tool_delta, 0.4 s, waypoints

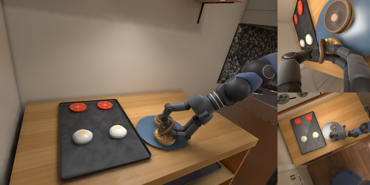R 153 344 483, -71 71 4, 70 71 -3, 5, tips 0 -18 158, 15 10 160, -15 10 160. Base. Camera 1282, 6 41 91, 99 -14 0

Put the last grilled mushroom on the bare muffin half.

R499493497496500501497t500502499i500499499m500499500 B500500500
